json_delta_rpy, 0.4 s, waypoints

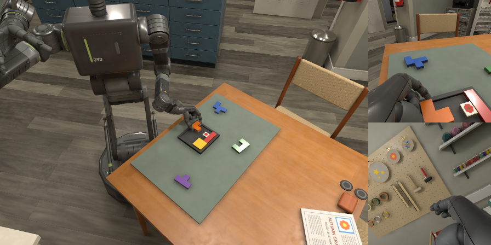R 441 -135 1396, 71 64 -27, 70 -69 18, 96, tips 15 -12 123, 21 106 124, 4 106 125, -13 107 122, -28 104 102. L 209 369 779, 47 38 -80, 61 -79 -1, 31, tips 15 -15 125, 15 -78 126, 6 -45 63, -10 -42 56, -22 -42 51. Base. Camera 1045 157 1751, -66 12 -74, 18 98 0

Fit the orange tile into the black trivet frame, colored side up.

{"right": {"position": {"x": -0.1, "y": 0.0, "z": 0.0}, "rotation": {"roll": -0.1, "pitch": 0.0, "yaw": 0.0}}, "left": {"position": {"x": -0.2, "y": 0.0, "z": 0.2}, "grip": 0.38, "thumb": {"thumb_x": 0.0, "thumb_y": 3.9, "thumb_z": -0.1}, "index": {"index_x": -0.8, "index_y": -5.1, "index_z": 0.0}, "middle": {"middle_x": 0.0, "middle_y": 0.0, "middle_z": 1.0}, "ring": {"ring_x": -0.3, "ring_y": 0.6, "ring_z": 0.3}, "little": {"little_x": 0.3, "little_y": 0.0, "little_z": -0.1}}, "base": {"forward": -0.2, "left": 0.0, "turn_left": 0.0}}
